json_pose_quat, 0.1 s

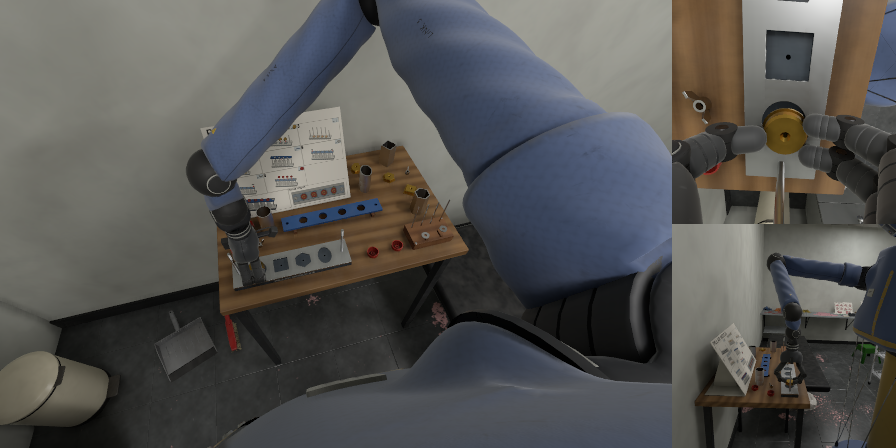R 580 30 43, 1 1 -100, -99 14 -1, 29, tips 0 -27 159, 15 25 160, -15 24 160. Head -22 53. Camera 126 -31 784, 55 -23 -81, -38 -92 0
{"arm": {"position": [0.580, 0.030, 0.043], "rotation": [0.006, -0.657, 0.754, -0.001], "gripper": 0.029, "thumb": [0.000, -0.027, 0.159], "index": [0.015, 0.025, 0.160], "middle": [-0.015, 0.024, 0.160]}, "head": [-0.390, 0.932]}

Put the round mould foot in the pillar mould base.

{"arm": {"position": [0.579, 0.029, 0.041], "rotation": [0.007, -0.657, 0.754, -0.001], "gripper": 0.014, "thumb": [0.000, -0.015, 0.153], "index": [0.015, 0.015, 0.155], "middle": [-0.015, 0.015, 0.156]}}
